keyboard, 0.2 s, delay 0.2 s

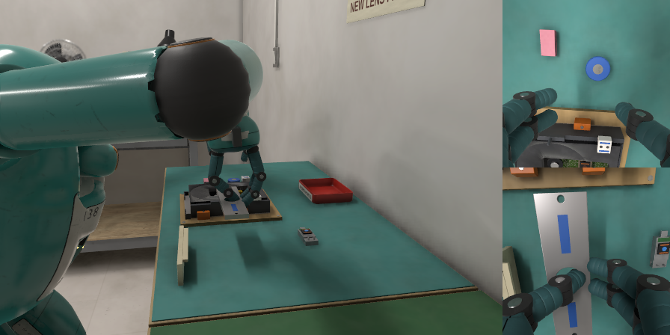R -21 234 680, 9 100 1, 98 -9 18, 1, tips 0 -9 144, 12 9 146, -12 8 146. L -55 236 1011, -4 100 -3, 98 4 17, 55, tips 0 37 145, 12 -36 146, -12 -36 147. Base. Camera 324, 0 26 97, 100 0 0

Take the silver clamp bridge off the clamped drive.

R> d6 f8 s28 x1 L> a17 s44 i1 l1
